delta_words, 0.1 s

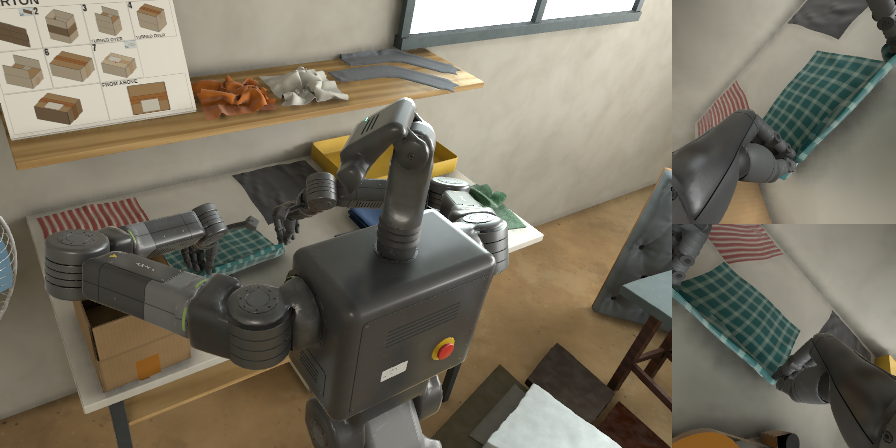R -37 917 1140, 3 100 -3, -70 4 71, 0, tips 13 47 124, 22 54 126, 4 47 125, -13 47 122, -28 49 109. L -215 926 1028, 2 100 -5, 36 -5 -93, 0, tips 14 -38 126, 22 -51 126, 3 -50 126, -13 -47 122, -28 -49 109. Base. Camera 1805, 6 60 80, 99 -10 0

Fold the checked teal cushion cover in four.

R left 7 down 2 away 15 tipnear 2 ccw 2 tipright 2t504515494i497485494m501495498r500500500l500500500 L left 10 down 9 away 9 tipnear 3 ccw 1 tipright 1t502476491i498512495m501507497r500499500l500500500 B500500500
